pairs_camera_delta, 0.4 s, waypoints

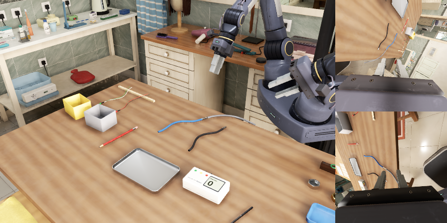R 195 -171 1281, -33 94 13, 59 9 80, 30. L 327 -67 933, -67 30 68, -61 -74 -27, 30. Camera 668, -3 -86 -51

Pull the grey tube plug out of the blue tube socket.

R: position x=+4 y=+43 z=-36 rotation rx=+20.7 ry=-24.0 rz=-3.2 | L: position x=-24 y=+1 z=+11 rotation rx=-20.8 ry=+17.3 rz=+13.7
